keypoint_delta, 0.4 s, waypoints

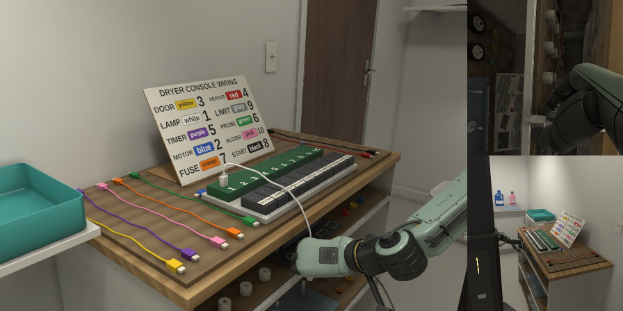R 178 538 762, 3 64 77, -99 -7 10, 10, tips 20 35 149, 21 77 150, 8 52 90, -13 49 80. Base. Camera 1267, 0 32 95, 100 0 0

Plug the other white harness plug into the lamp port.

R500500500493499501508501499t500504500i501495500m500500500r500500499 B500500500
